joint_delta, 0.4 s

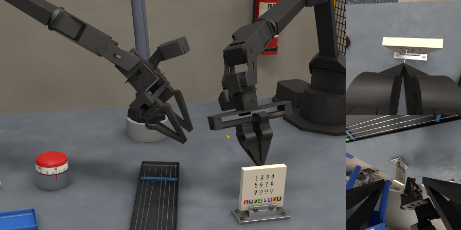R joints 60 5 112 -17 17 15, 328 -46 143, 44 58 -69, -84 54 -8, 66. L joints 58 29 78 -21 68 -123, 387 77 84, 34 8 -94, -12 -98 -13, 0. Camera 1204 -433 532, -86 36 -35, 37 93 2

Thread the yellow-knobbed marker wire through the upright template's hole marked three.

L500500499500500500500
